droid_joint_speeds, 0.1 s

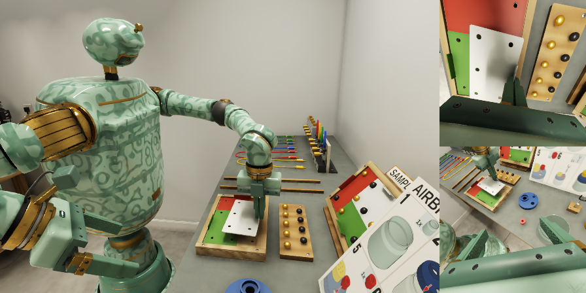R joints -64 49 78 137 135 -74 159, 292 -385 198, 53 52 -67, 70 -72 -1, 110. L joints 90 -7 -92 60 -128 103 121, 504 -82 74, -1 0 -100, 100 -9 -1, 1. Torso joints 324. Base. Camera 542 -675 474, -21 92 -32, 98 20 -7

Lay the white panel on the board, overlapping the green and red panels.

[0.00, 0.00, 0.00, -0.01, 0.00, 0.00, -0.01, 0.00, -0.15, -0.03, 0.02, -0.12, -0.03, -0.13, 0.10, 1.00, 0.000, 0.000, 0.000, 0.00]
